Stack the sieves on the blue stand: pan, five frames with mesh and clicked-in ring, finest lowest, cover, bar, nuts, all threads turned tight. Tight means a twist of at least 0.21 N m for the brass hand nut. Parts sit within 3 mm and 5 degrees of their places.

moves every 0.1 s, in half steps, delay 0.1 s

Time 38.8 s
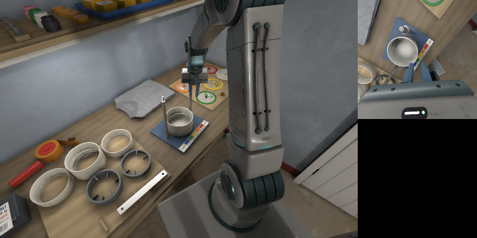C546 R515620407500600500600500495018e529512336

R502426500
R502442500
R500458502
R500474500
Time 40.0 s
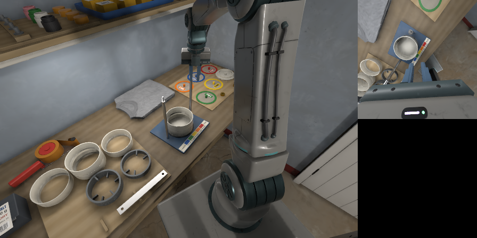C546 R516601407500600500600500494018e531508327

R505498497 B465502448
R506498497 B456503433
B449504425
R502498498 B445505420
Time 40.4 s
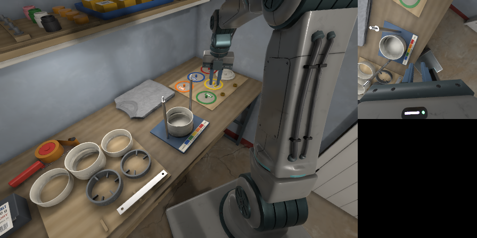C546 R540601397500600500598500481018e542508318

B444505420
B447504425
B453504434
B460503444
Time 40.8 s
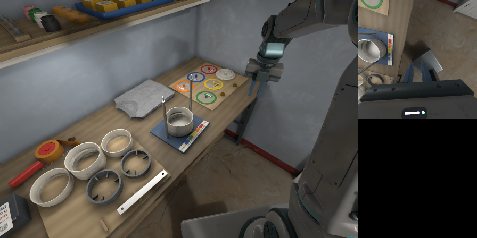C546 R574601375500600500592500460018e559508297

B470502459
R498500502 B482502478
B495501491
R495502505 B506501492
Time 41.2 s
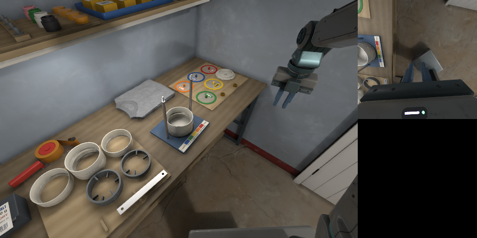C546 R588600361500600500587500451018e566508284

B516501481
B525500465
R504500501 B533500450
B541499438
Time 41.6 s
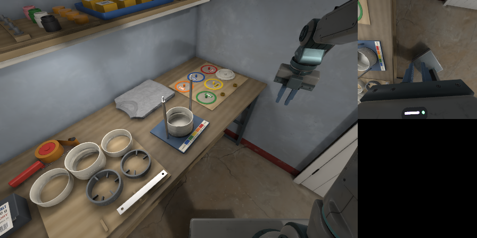C546 R594601367500600500584500446018e568508288

B548498430
R502502500 B554497421
B557496416
B560495411
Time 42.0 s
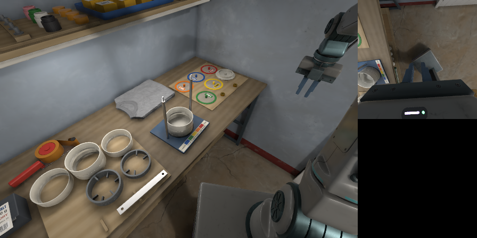C546 R620601378500600500573500431018e578508304

B561495410
B562495412
R502500500 B560495416
B556495420
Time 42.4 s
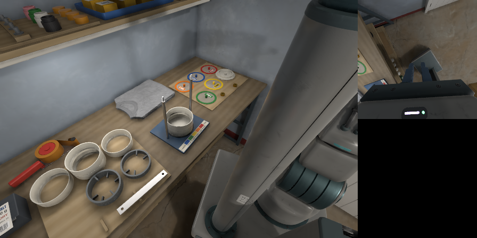C546 R654601383500600500554500416018e596508322

B551495427
B545496437
R498498500 B539497449
B530498462
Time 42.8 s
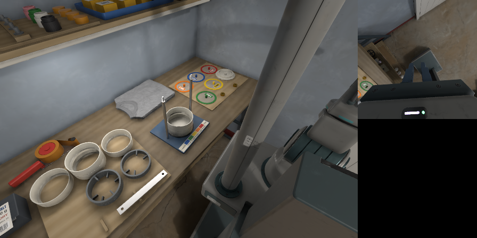C546 R684601381500600500537500407018e615508333

B521498473
B511498485
R496498499
hold
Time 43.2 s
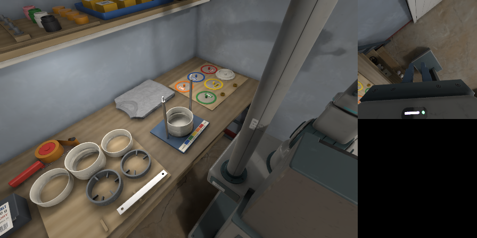C546 R694601380500600500530500405018e624508337

hold
hold
hold
B501500502
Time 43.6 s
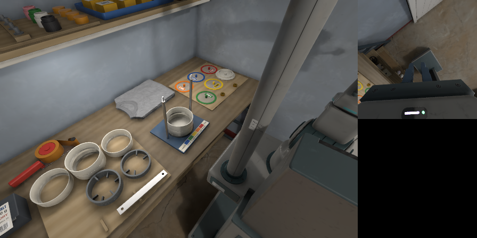C546 R693601380500600500530500405018e624508337

B502500507
B505500517
B507500527
R500500502 B510500537
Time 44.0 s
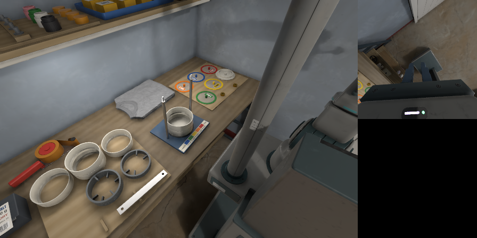C546 R692601384500600500533500405018e624508338

B513501546
R498500502 B515501554
B517501562
R498500502 B519501568
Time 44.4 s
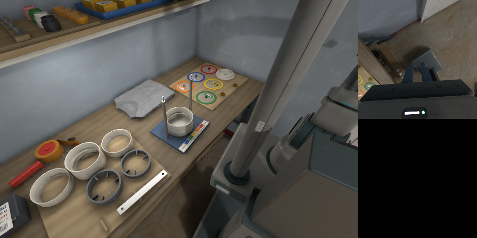C546 R685601401500600500544500410018e623508346

B521502575
R500500502 B523502581
B524502586
B525502589
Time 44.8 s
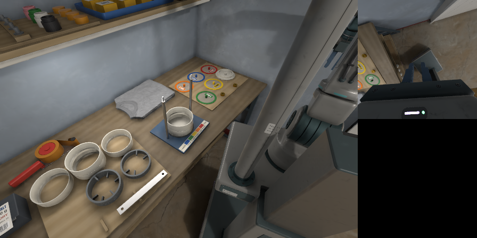C546 R669601426500600500561500421018e619508360

B525503593
B526503594
B527503593
B527503591
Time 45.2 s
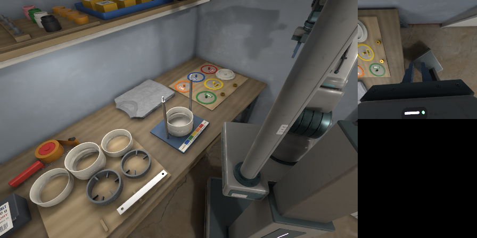C546 R642601451500600500579500438018e611508375

B526503591
B525503588
B524503584
B523503579
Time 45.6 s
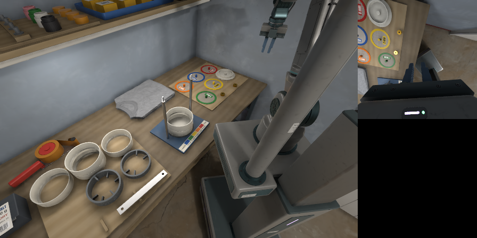C546 R611601470500600500591500460018e599508388

B522503573
B520502566
B518502559
B516502553
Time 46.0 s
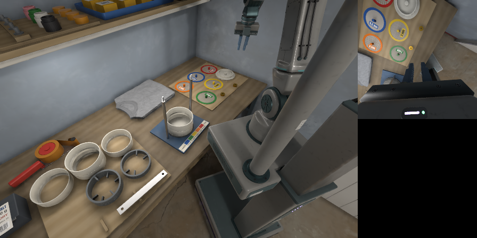C546 R582601479500600500598500479018e587508396

B514502546
R502500500 B511502537
B508501529
B506501521
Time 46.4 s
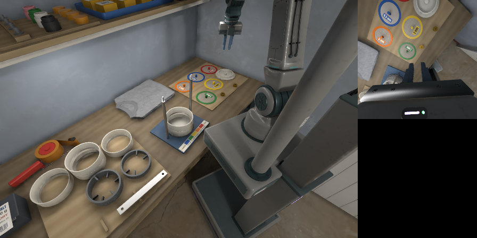C546 R564601481500600500600500491018e578508400

B503501512
R502500500
hold
hold
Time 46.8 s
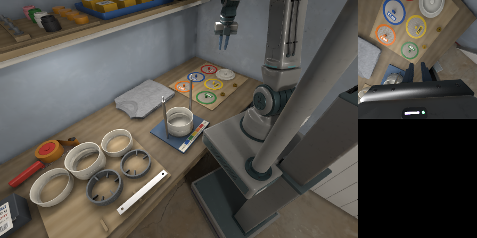C546 R560601481500600500600500494018e575508401

hold
R501484508500498500520 B500500500
R505468521500496500500
R509468548500492500500
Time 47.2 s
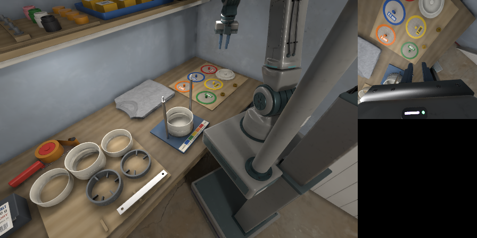C546 R560599482500600500600500495037e576508401

R512486572500486500500
R512522585500482500500
R513556581500478500500
R518586561500474500500
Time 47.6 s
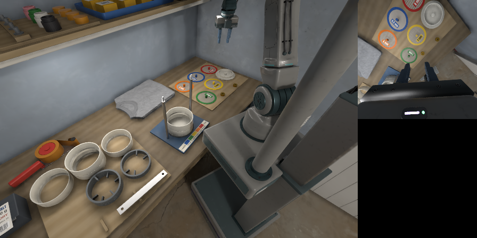C546 R563599496500600500600500505038e575512411

R522600543500472500500
R526606530502472500500
R525606522502470500500
R522608517502470500500
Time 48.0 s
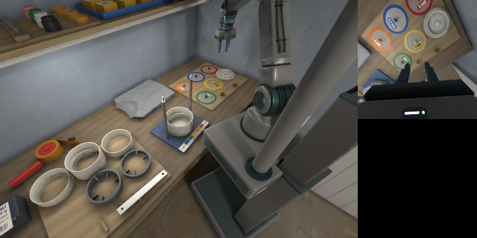C546 R567619505500600500597500524038e576521425

R514610518500468502500
R501608524500468502500
R490604531502468500500
R470596540502470500500
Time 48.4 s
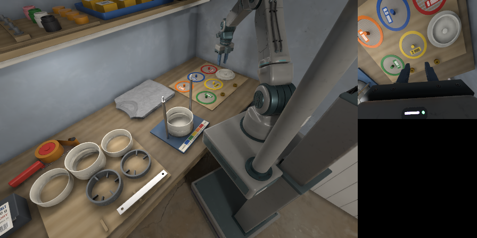C546 R569641509500600499589501545038e578531436

R451584548502470500500
R434570555500470500500
R423556560500472500500
R417544561502474500500
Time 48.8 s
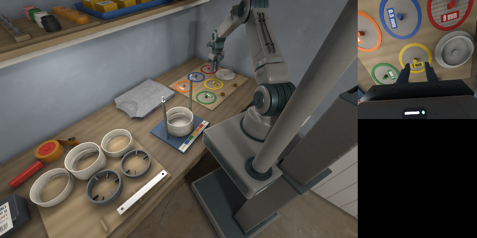C546 R559657519500600499578501563038e575546447

R416538563502474500500
R417534559502478500500
R422532556502482500500
R433532545502488500500
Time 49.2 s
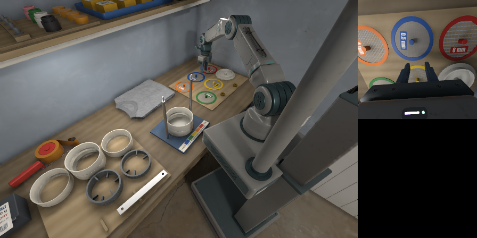C546 R542665532500600500566500575038e566565455

R444530537500492500500
R464528525500496500500
R480526515
R493514507
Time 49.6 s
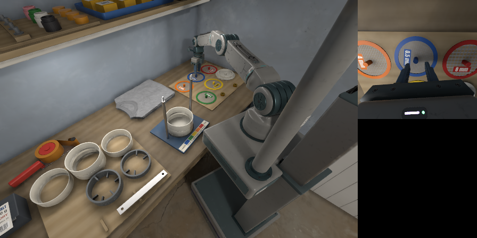C546 R532671538500600499562500579038e559586458

hold
hold
R500500500
hold
R498506498
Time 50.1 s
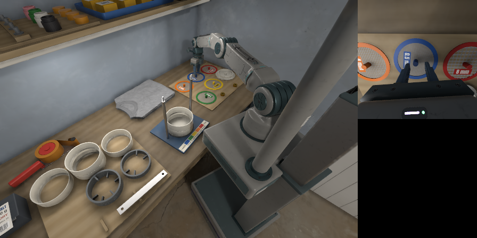C546 R532672539500600500562500578038e558590458

R497516494
R497522492
R499522494
R500518498
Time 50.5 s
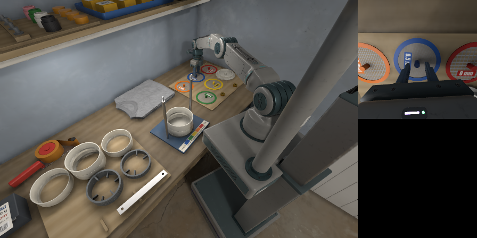C546 R531675538500600500562500578038e558590458

R500518500
R500514502
R500510500
hold
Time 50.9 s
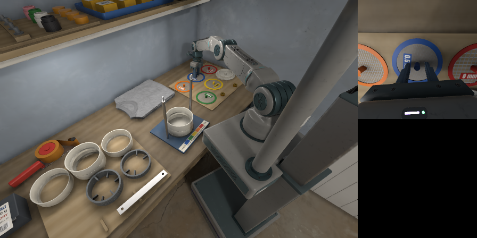C546 R531678538500600500562500578038e558592458

hold
R500500500
R500500500500500500462
hold
hold
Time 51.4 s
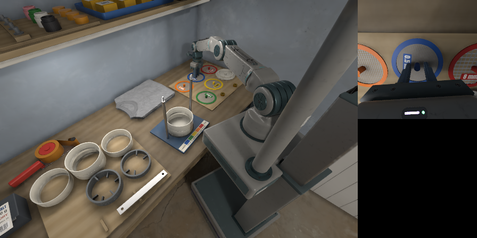C546 R531679538500600500562500578018e558593458

hold
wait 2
R499480494
R498460486
R491444462
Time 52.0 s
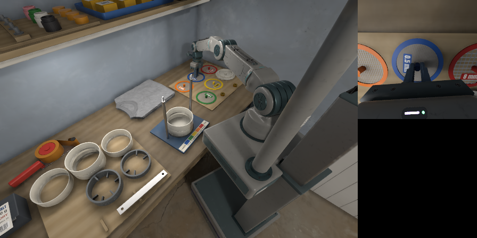C546 R531678537500600500562500579015e558591458

R485446435
R472452411
R464462398
R455476391
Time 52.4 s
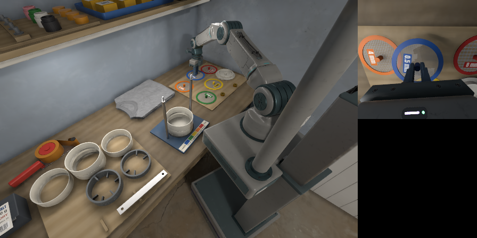C546 R528668526500600501562500578015e557568454

R448488392
R442496393
R440500397
R437500398
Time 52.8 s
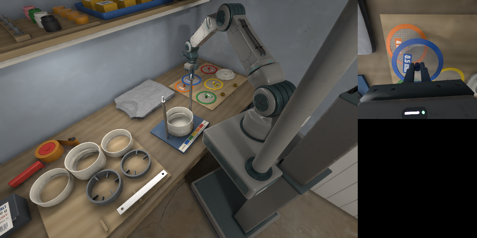C546 R518664505500600500562500579015e552551444

R435500398
R435498400
R433494400
R435488402
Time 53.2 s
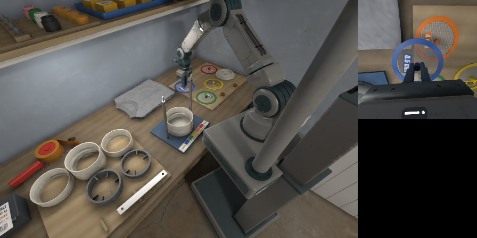C546 R505664484500600500562500579015e543544435

R435480402
R439470403
R443464401
R453458401500500498500
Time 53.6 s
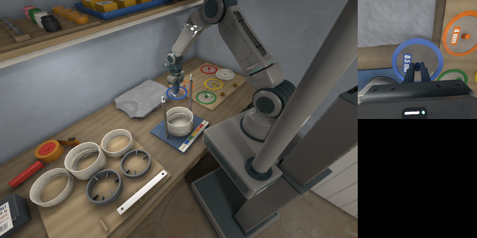C546 R491661464500600500562500579015e536537424

R466454396
R483452393
R501456391
R519464392
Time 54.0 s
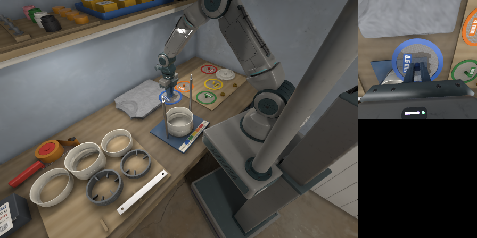C546 R484652443500600500562500579015e533528410

R533472392
R545486397
R547500408
R542518427
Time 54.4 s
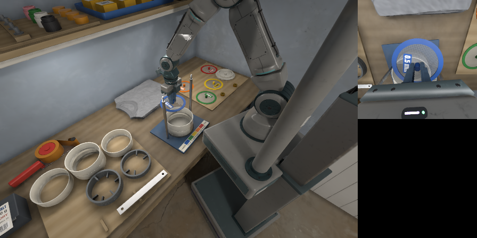C546 R489646421500600500562500578015e538518397

R534530444
R523536467
R512532486
R503520496
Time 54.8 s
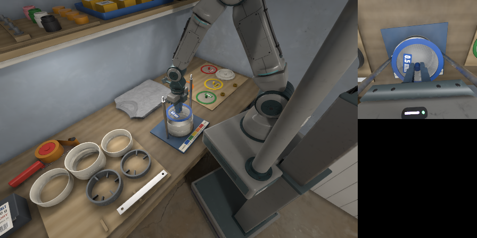C546 R496651409500600500562500579015e538517392

R500506500
hold
hold
hold
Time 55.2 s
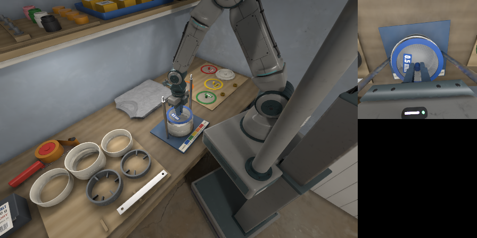C546 R496654409500600500562500579015e536518393

R498502500
R497506495
R497508495
R498510498
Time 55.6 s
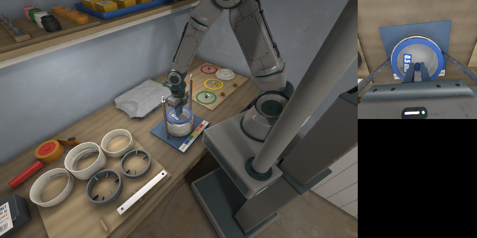C546 R496654408500600500562500579015e536518393

R500512500
R502512500
R500512500
R500512500
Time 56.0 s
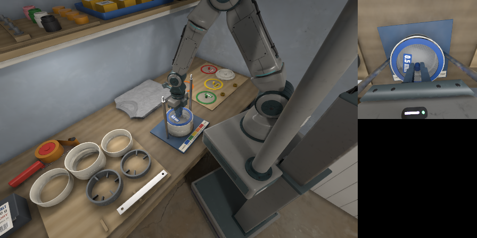C546 R496657408500600500562500578015e534520394

R500512500
R500512500
R500512500
R500512500
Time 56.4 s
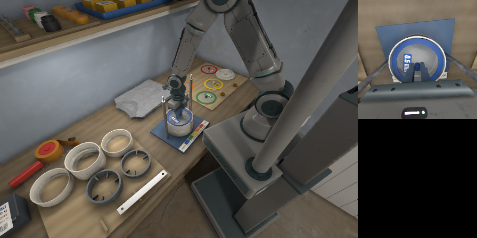C546 R496659408500600500562500578015e532521394

R500510500
R500512500
R500512500
R500512500
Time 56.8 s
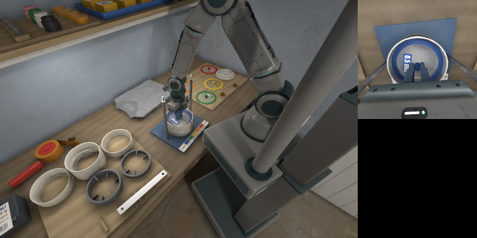C546 R496662408500600500562500579015e530523395

R500510500
R502512500
R502512500
R502512500
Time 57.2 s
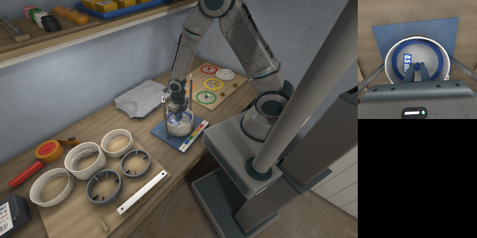C546 R496664408500600500562500579015e529524396

R500508500
hold
hold
R500500500500500500515
hold
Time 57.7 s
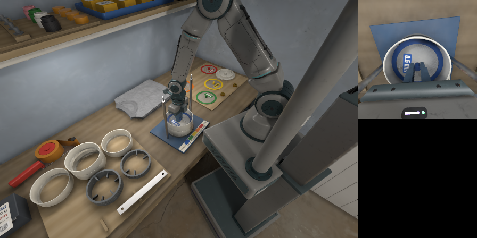C546 R496666408500600500562500579015e527525396

hold
R500488500
R500468500
R503444494
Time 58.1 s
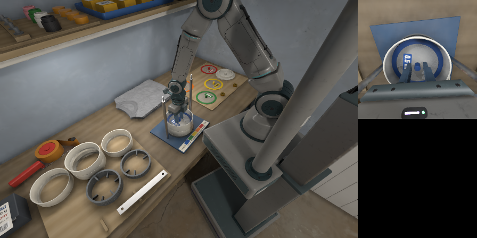C546 R496665408500600500562500579030e528525396

R508428485500498500500
R517426462500492500500
R527436435500486500518
R529454409500480498500
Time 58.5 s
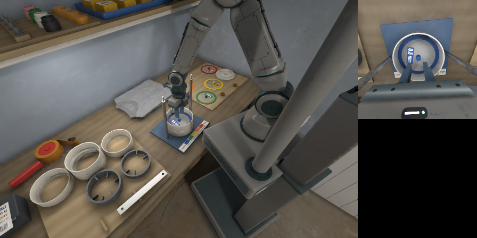C546 R497652405500600500560500580030e538516391

R521470396500476498500
R501486393500474500500
R480500396500474500500
R455510403500472500500
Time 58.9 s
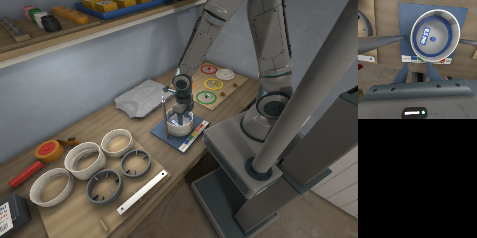C546 R501645385500600500547500588048e545510379

R436516412498472500500
R419520426498472500500
R409522441498472500500
R402526452500470500500
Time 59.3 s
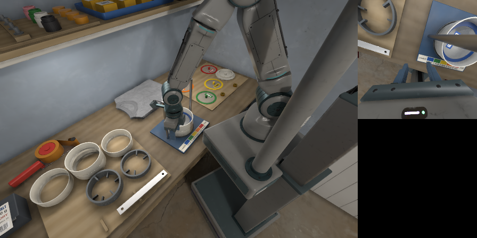C546 R489648367500600500529500596048e535514373

R399528460500470500500
R398532464500472500500
R398536464500476502500
R404540466500478502500
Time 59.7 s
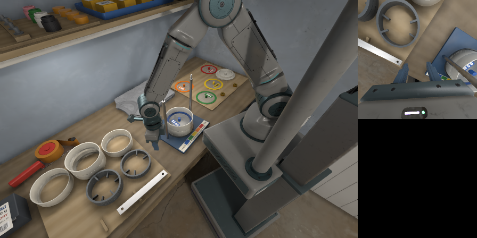C546 R469653358501600500509500600048e521525371

R409540469500480502500
R423542475498486502500
R438544479498492502500
R458540486500496500500
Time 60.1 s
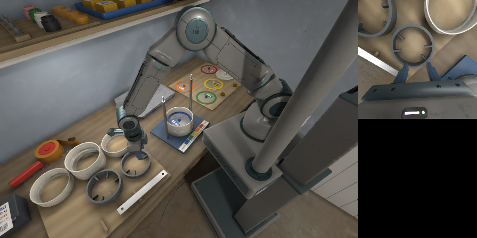C546 R450662352500600500495500600048e508539369

R475532492
R490520499
R498510502500500502500
hold
